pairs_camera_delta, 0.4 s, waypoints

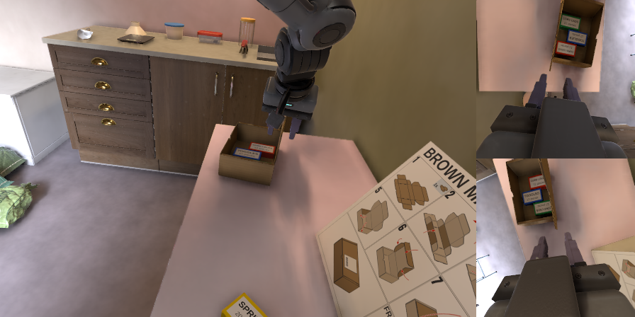R 96 -64 620, -1 51 86, 97 22 -11, 36. L 168 -256 943, -21 98 7, -97 -22 12, 36. Base. Camera 474, 10 -85 -52

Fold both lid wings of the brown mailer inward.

R: position x=+2 y=+13 z=+21 rotation rx=+0.3 ry=-0.5 rz=+1.0 | L: position x=+6 y=+24 z=+1 rotation rx=+0.0 ry=-0.4 rz=+0.6 | base forward=+0 left=+0 turn_left=+0.0
